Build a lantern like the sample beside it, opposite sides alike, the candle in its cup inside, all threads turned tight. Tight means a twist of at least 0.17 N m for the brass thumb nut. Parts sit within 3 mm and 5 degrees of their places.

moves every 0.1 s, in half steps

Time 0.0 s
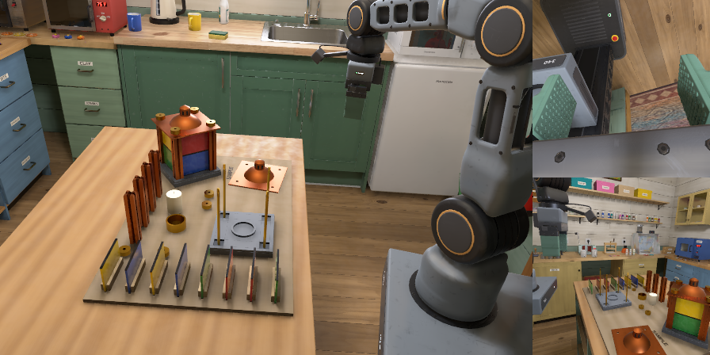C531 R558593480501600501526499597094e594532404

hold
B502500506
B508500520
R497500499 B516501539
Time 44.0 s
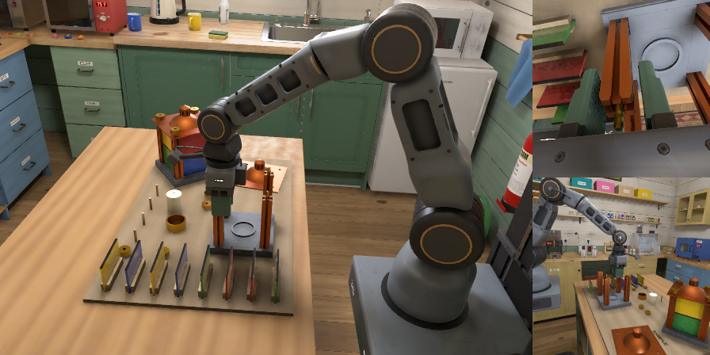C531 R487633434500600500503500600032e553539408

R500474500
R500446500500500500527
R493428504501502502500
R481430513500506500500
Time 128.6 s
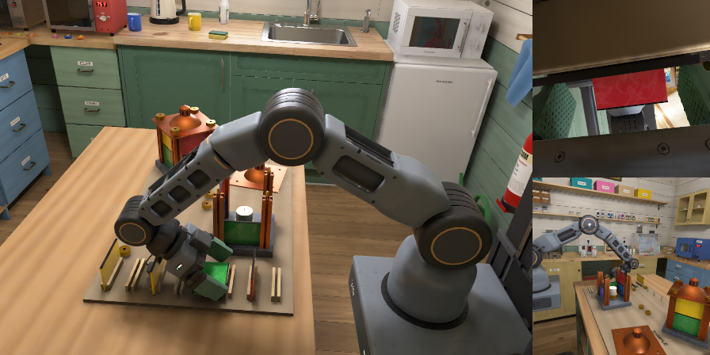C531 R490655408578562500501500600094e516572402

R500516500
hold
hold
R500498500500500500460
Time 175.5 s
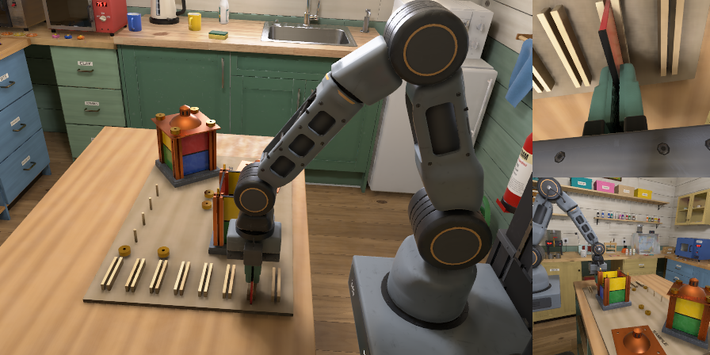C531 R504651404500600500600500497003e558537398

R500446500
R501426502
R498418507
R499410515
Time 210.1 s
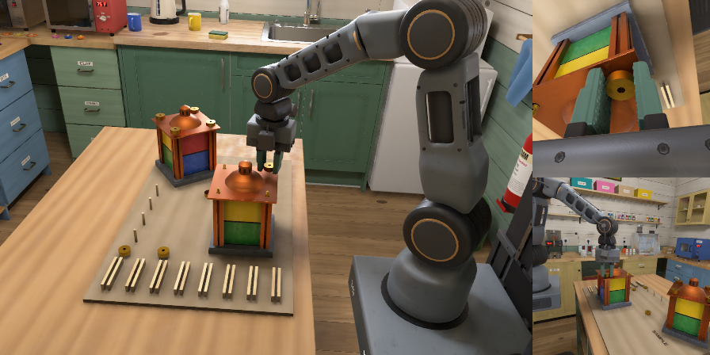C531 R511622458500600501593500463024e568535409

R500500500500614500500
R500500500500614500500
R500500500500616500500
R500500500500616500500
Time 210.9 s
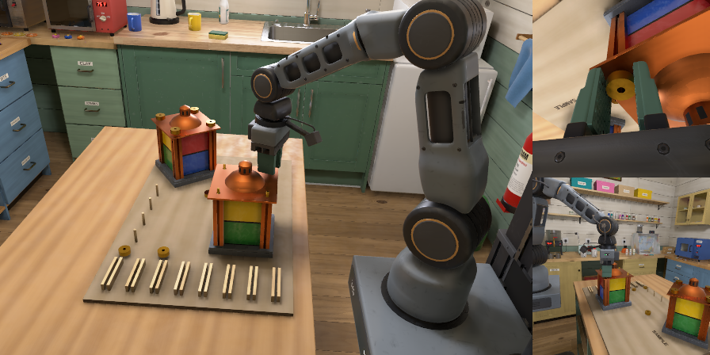C531 R511622458500600501461501408024e568535409

hold
hold
R500500500500500500510
R500500500500500500504
hold
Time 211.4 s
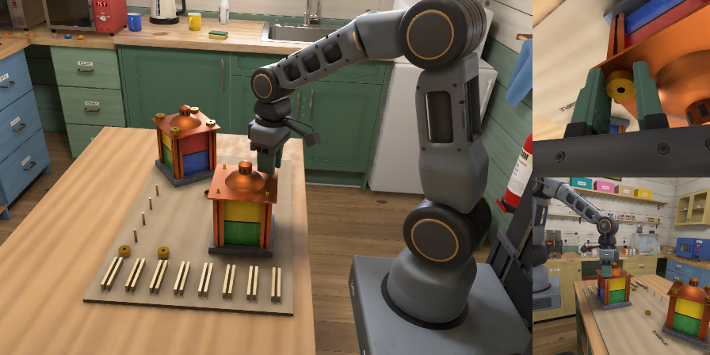C531 R511622458500600501459501409025e568535409

hold
R500500500500492500500
R500498500500452500500
R500496500500408500500
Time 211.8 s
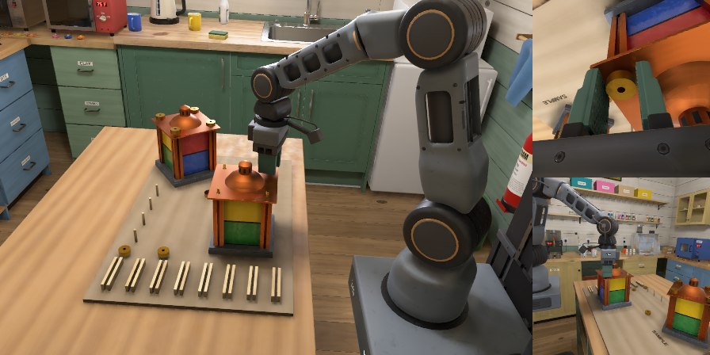C531 R511622458500600501483501401028e568535409

R500496500500388500500
R500498500498384501500
R500500500498384501500
R500500500500386500500
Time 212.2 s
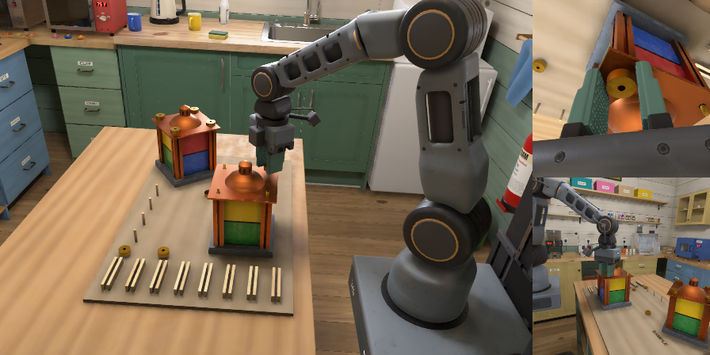C531 R511622458500600500565500424028e568535409

R500500500500386500500
R500500500500382500500
R501500502500384500500
R500500500500384500500
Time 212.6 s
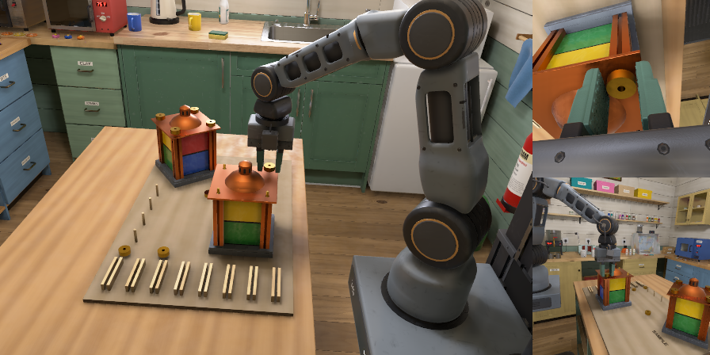C531 R511622458500600501600500503028e568535409

R500500500500386500500
R500500500500386500500
R500500500500384500500
R500500500500386500500
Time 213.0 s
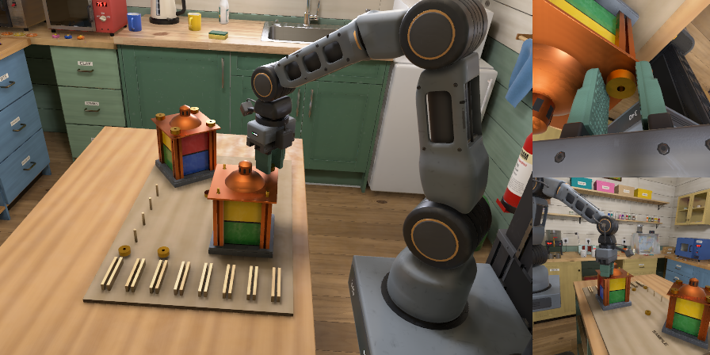C531 R511622458500600501562499578028e568535409

R500500500500384500500
R500500500500384500500
R500500500500384500500
R500500500500384500500
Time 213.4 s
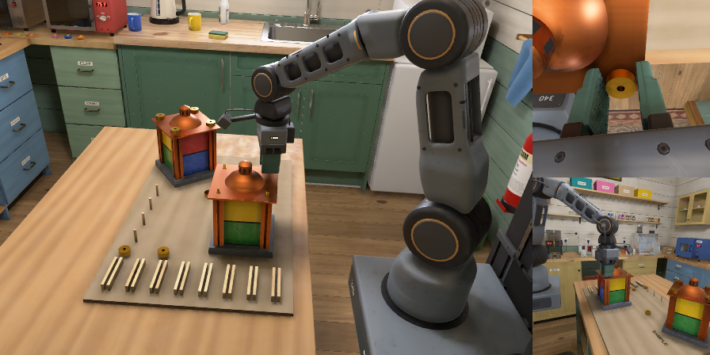C531 R511622458500600501479499598028e568535409

R500500500500386500500
R500500500500384500500
R500500500500384500500
R500500500500386500500
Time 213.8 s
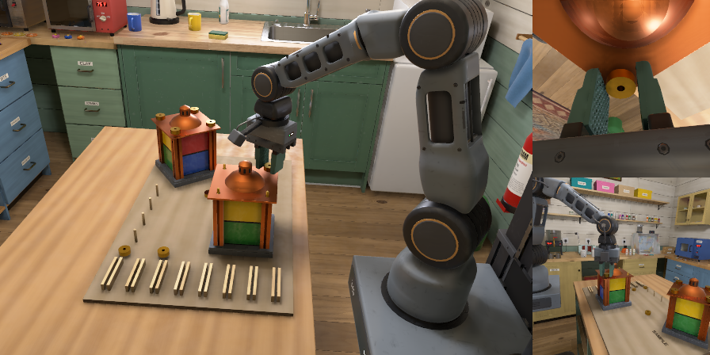C531 R511622458500600501411500546028e568535409

R500500500500386500500
R500500500500384500500
R500500500500384500500
R500500500500392500472
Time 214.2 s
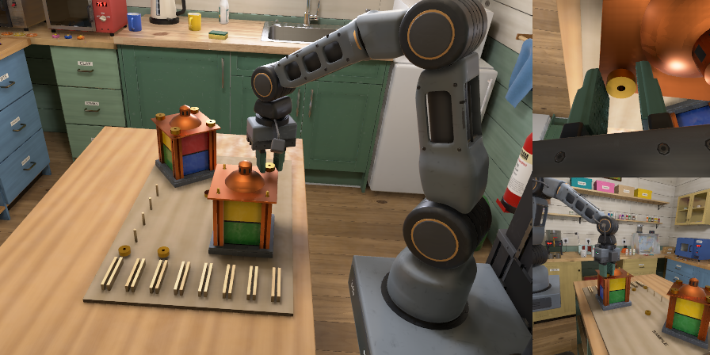C531 R511622458500600501408500461028e568535409

R500500500500434500500
hold
hold
R500500500500500500500
hold
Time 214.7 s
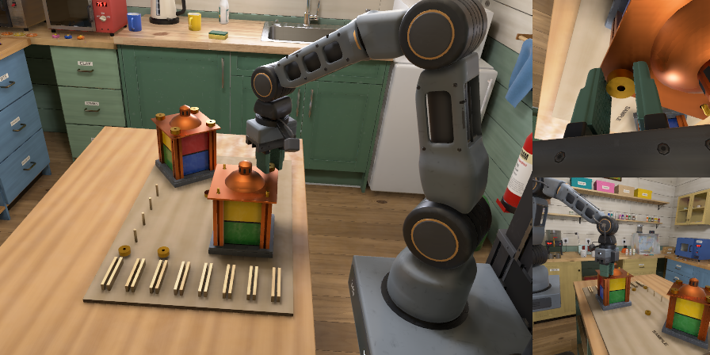C531 R511622458500600501417501444024e568535409

R500500500500508500500
R500500500500548500500
R500500500500592500500
R500500500500614500500
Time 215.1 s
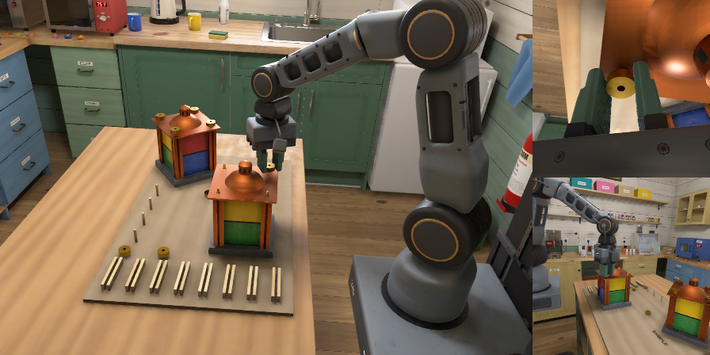C531 R511622458500600501406500467024e568535409

R500500500500616500500
R500500500500614500500
R500500500500616500500
R500500500500616500500
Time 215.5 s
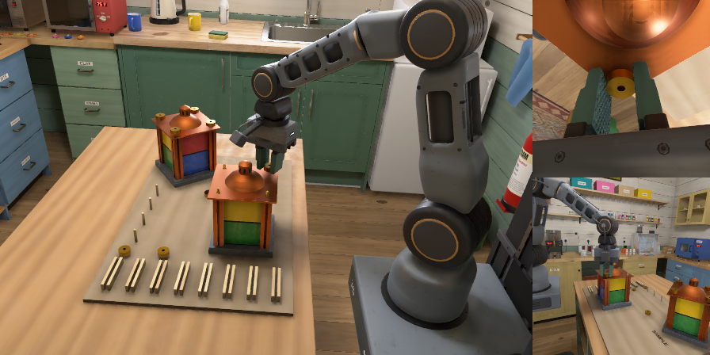C531 R511622458500600501420500560024e568535409

R500500500500616500500
R500500500500616500500
R500500500500614500500
R500500500500616500500
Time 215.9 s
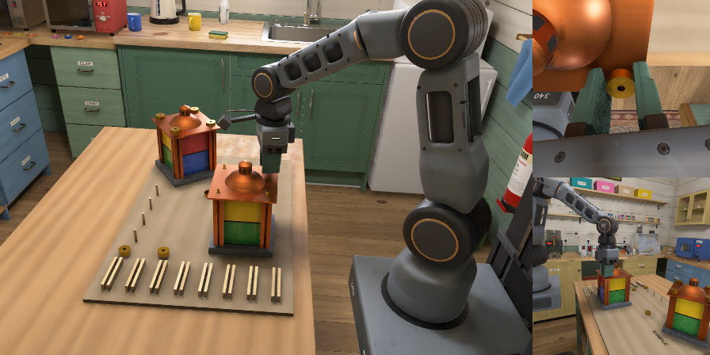C531 R511622458500600501496499600024e568535409

R500500500500618500500
R500500500500616500500
R500500500500614500500
R500500500500616500500
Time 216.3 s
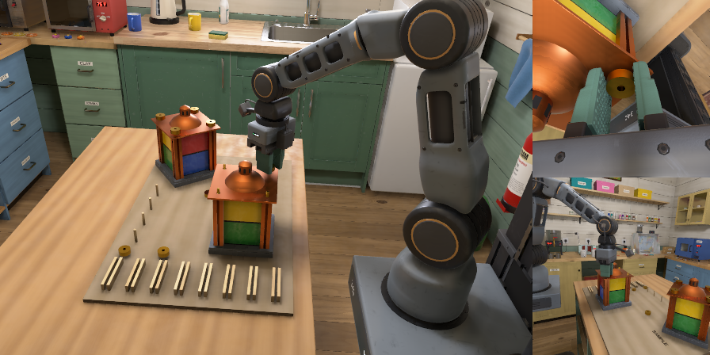C531 R511622458500600501575499566024e568535409

R500500500500616500500
R500500500500614500500
R501500502500616500500
R501500502500616500500
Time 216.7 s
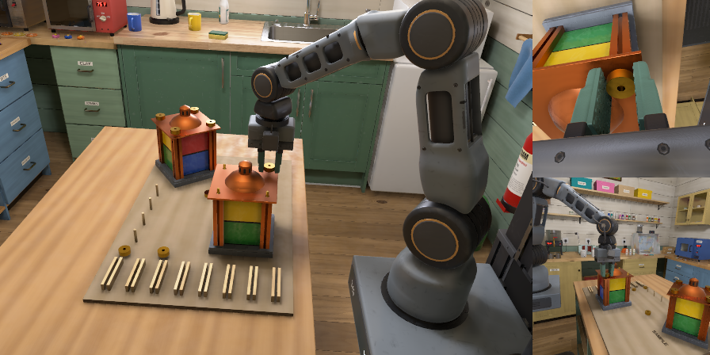C531 R511622458500600501599500485024e568535409

R501500502500616500500
R501500502500616500500
R500500500500616500500
R500500500500616500500
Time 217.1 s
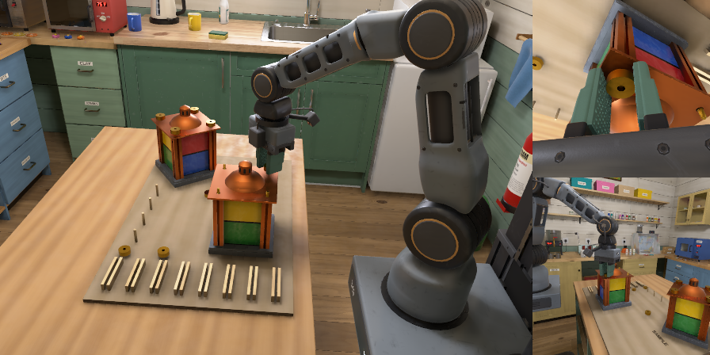C531 R511622458500600501552501414024e568535409

R500500500500616500500
R500500500500616500500
R500500500500608500500
R500500500500568500500
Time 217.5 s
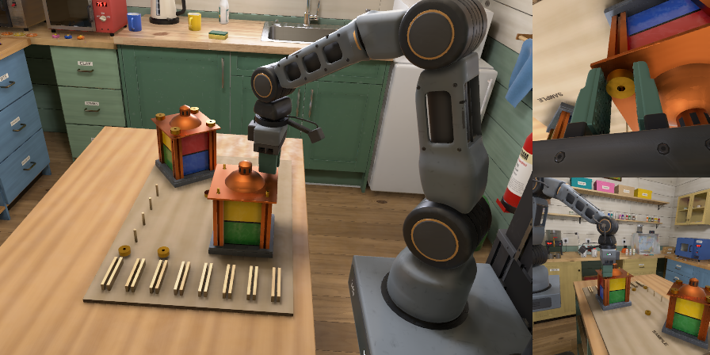C531 R511622458500600501469501405024e568535409

R500500500500524500500
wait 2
R500500500500500500510
R500500500500500500504
hold
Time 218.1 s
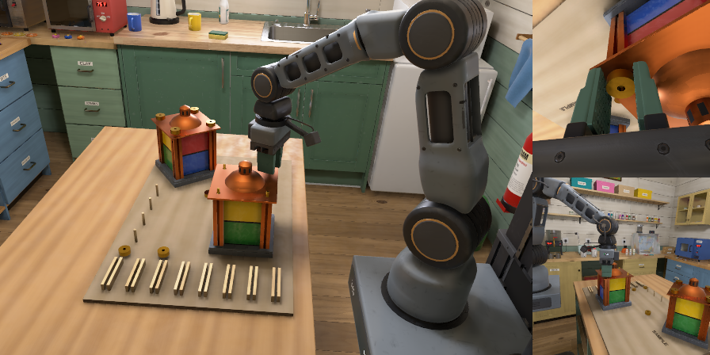C531 R511622458500600501459501409024e568535409

hold
hold
hold
R500500500500492500500
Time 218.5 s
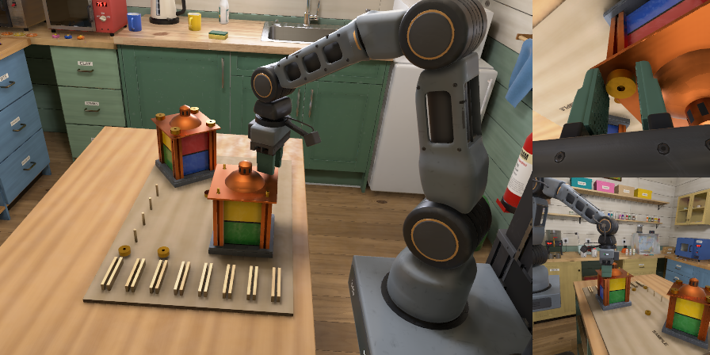C531 R511622458500600501459501409028e568535409

R500498500500450500500
R500498500500408500500
R500498500500390500500
R500500500500384500500
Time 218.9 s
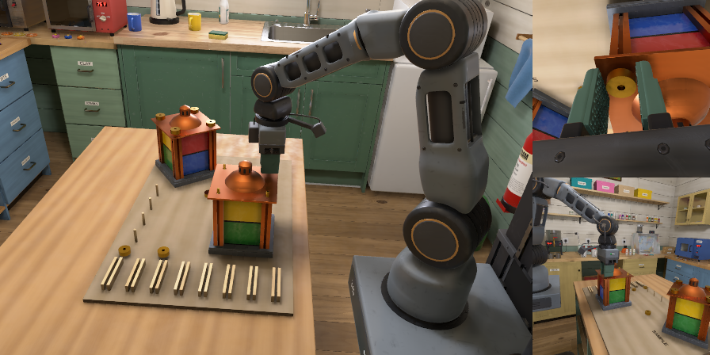C531 R511622458500600501516501401028e568535409

R500500500500384500500
R500500500500384500500
R500500500500386500500
R500500500498384501500
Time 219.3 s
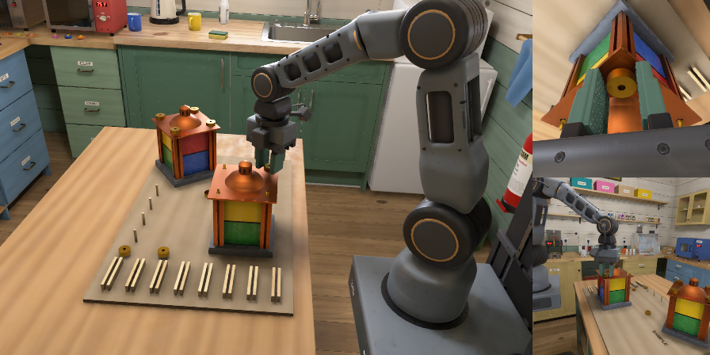C531 R511622458500600501586501450028e568535409

R500500500500384500500
R501500502500386500500
R500500500500384500500
R500500500500384500500
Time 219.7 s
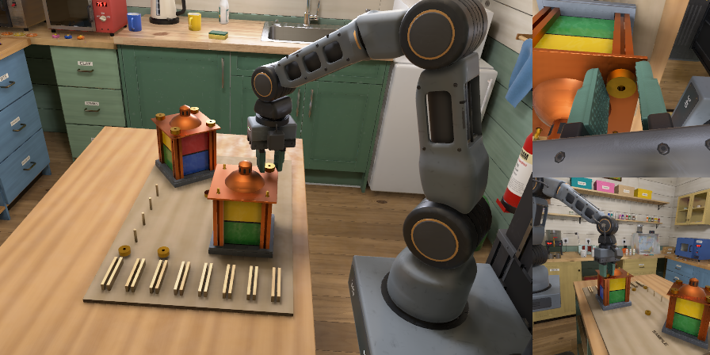C531 R511622458500600501594500534028e568535409

R500500500500384500500
R500500500500384500500
R500500500500386500500
R500500500500384500500
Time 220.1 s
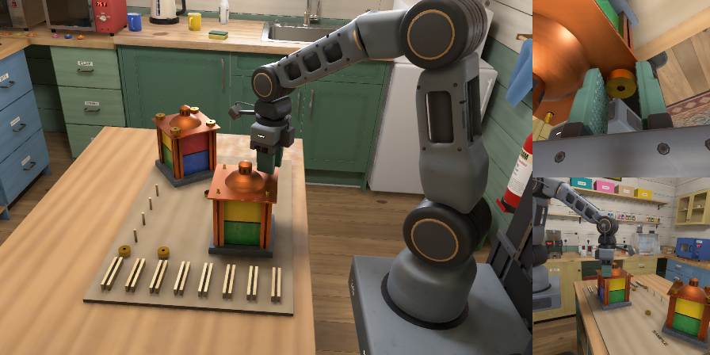C531 R511622458500600501533499594028e568535409

R500500500500384500500
R500500500500384500500
R500500500500386500500
R500500500500386500500
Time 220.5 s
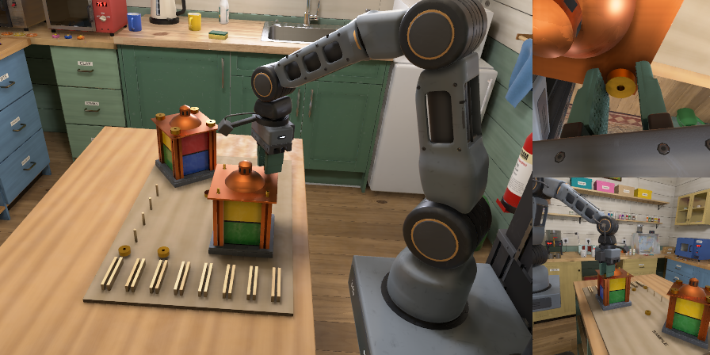C531 R511622458500600500448500586028e568535409

R500500500500384500500
R500500500500384500500
R500500500500384500500
R500500500500384500500
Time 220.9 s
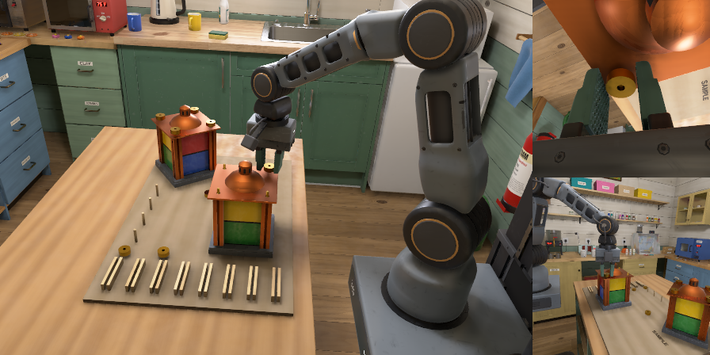C531 R511622458500600501401500515028e568535409

R500500500500384500500
R500500500500392500472
R500500500500434500500
R500498500500478500500
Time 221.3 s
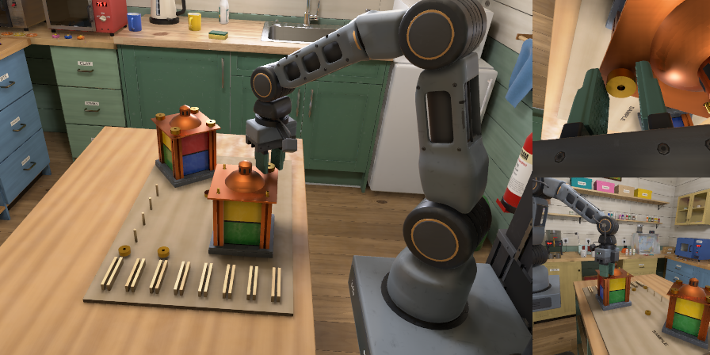C531 R511622458501600501416501446028e568535409

hold
R500500500
hold
R500500500500508500500
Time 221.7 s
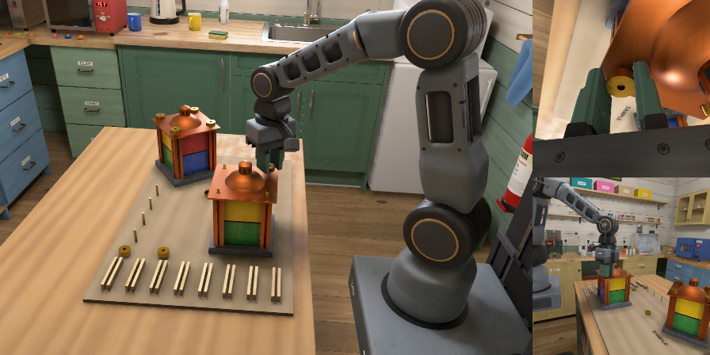C531 R511622458501600501417501445024e568535409

R500500500500548500500
R500500500500592500500
R500500500500612500500
R500500500500614500500
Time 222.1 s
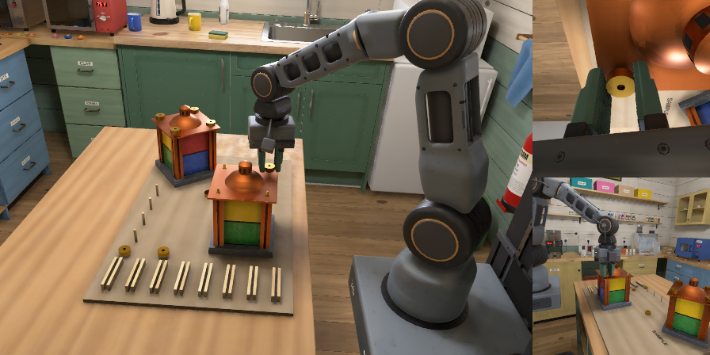C531 R511622458501600501400501499024e568535409

R500500500500616500500
R500500500500618500500
R500500500500616500500
R500500500500616500500
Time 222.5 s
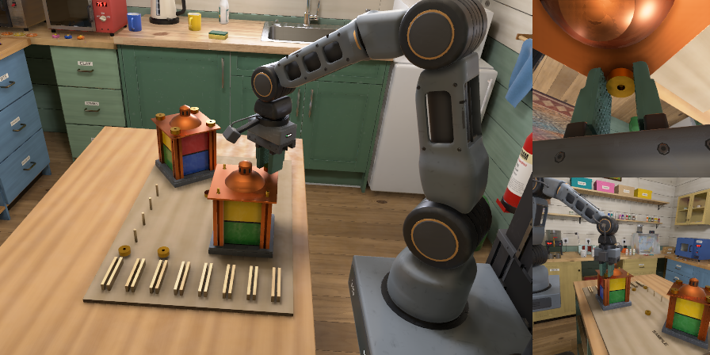C531 R511622458500600500436500577024e568535409

R500500500500616500500
R500500500500616500500
R500500500500616500500
R500500500500616500500
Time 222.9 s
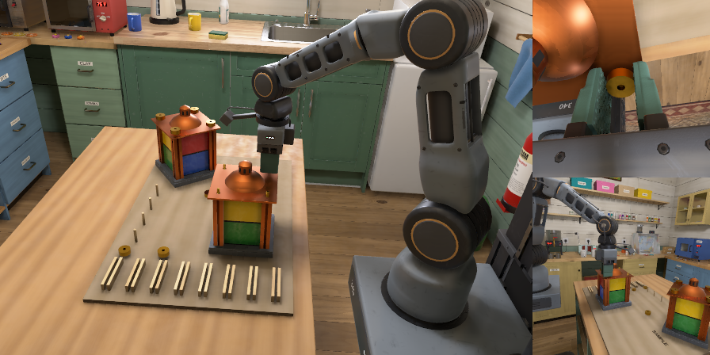C531 R511622458500600500519500598024e568535409

R500500500500614500500
R500500500499614498500
R500500500499616498500
R500500500500616500500
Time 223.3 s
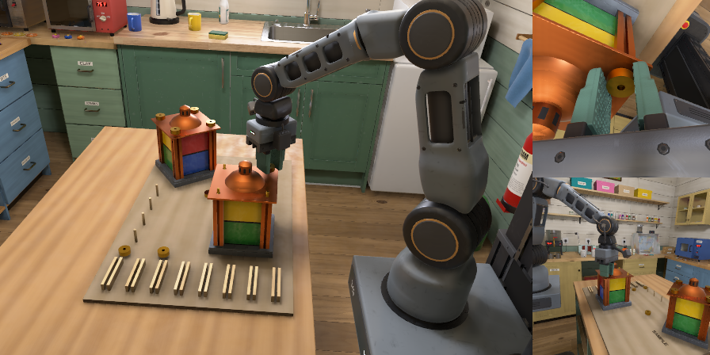C531 R511622458500600500587500549024e568535409

R501500502502616499500
R501500502500614500500
R501500502500616500500
R501500502500616500500
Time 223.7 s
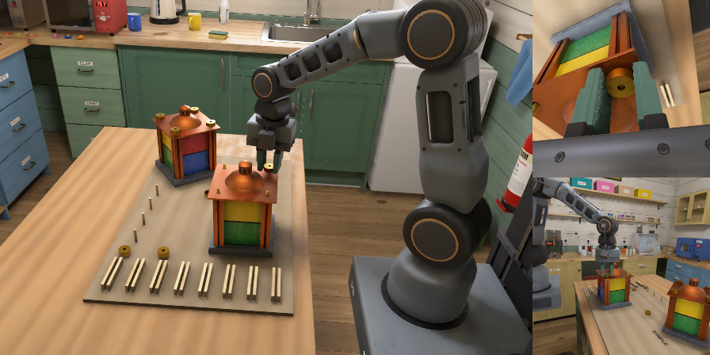C531 R511622458500600500593500463024e568535409

R501500502500614500500
R500500500499614498500
R500500500499616498500
R500500500500618500500
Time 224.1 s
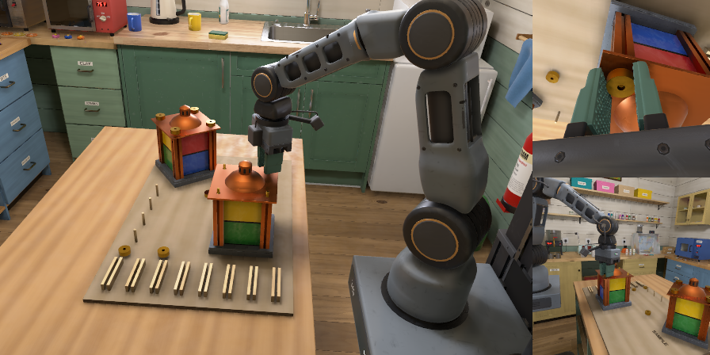C531 R511622458500600500531500405024e568535409

R500500500500614500500
R500500500500608500500
R500500500500568500500
hold
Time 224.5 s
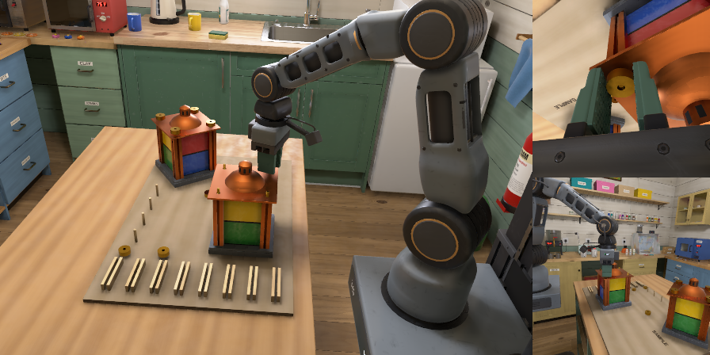C531 R511622458500600501461501408024e568535409

R500500500500504500500
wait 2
R500500500500500500510
R500500500500500500504
hold
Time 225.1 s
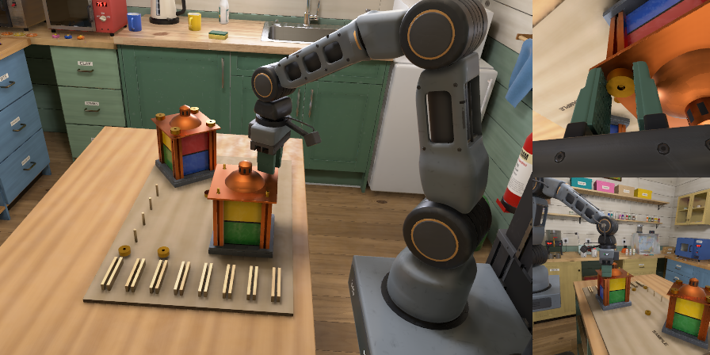C531 R511622458500600501459500409027e568535409

hold
hold
hold
R500500500500492500500
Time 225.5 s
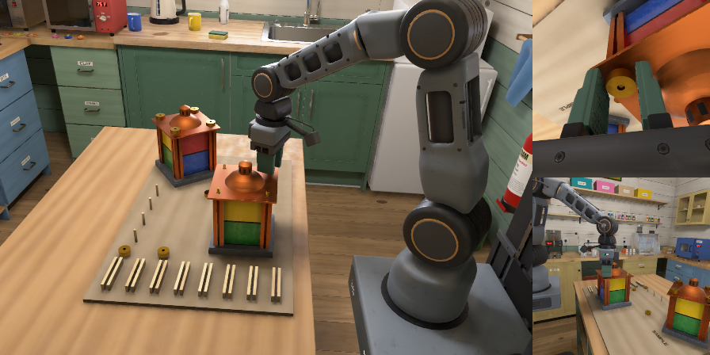C531 R511622458500600501459500409028e568535409

R500498500500450500500
R500498500500408500500
R500498500500388500500
R500500500500384500500
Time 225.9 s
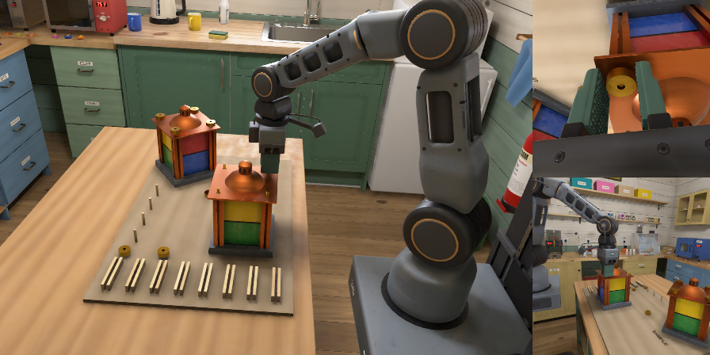C531 R511622458500600501515501401028e568535409

R500500500500382500500
R500500500500384500500
R500500500500384500500
R500500500500384500500
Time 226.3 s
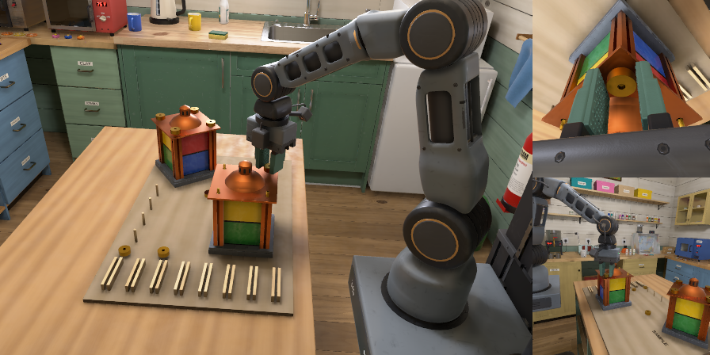C531 R511622458500600501586500449028e568535409

R500500500500384500500
R500500500500384500500
R500500500500384500500
R500500500500382500500
